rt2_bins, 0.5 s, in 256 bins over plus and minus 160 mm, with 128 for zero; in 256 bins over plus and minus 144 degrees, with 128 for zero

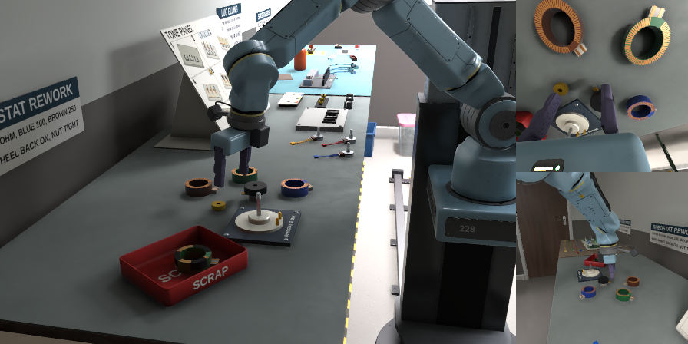R 359 -497 52, -4 -13 -99, -93 38 -1, 64. Camera 1278 -254 405, -91 -21 -35, -22 98 -2

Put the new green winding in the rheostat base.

0 59 130 128 133 126 120 29
